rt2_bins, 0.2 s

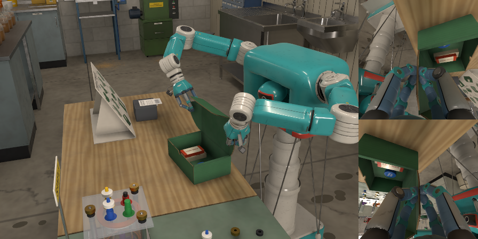R 438 -114 168, -21 52 -83, -87 28 40, 0, tips 0 -6 122, 8 0 122, 0 8 122, -7 0 123. L 442 210 170, -21 -51 -83, 88 28 -39, 0, tips 0 6 122, 8 0 123, 0 -8 122, -7 0 123. Base. Camera 1068 1129 777, -38 -82 -43, -90 43 -3

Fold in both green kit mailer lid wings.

0 140 135 128 124 125 184 255 128 127 129 128 128 128 128 128 128 128 128 128 138 122 128 132 126 73 255 128 128 128 128 128 128 128 128 128 128 128 128 128 128 128
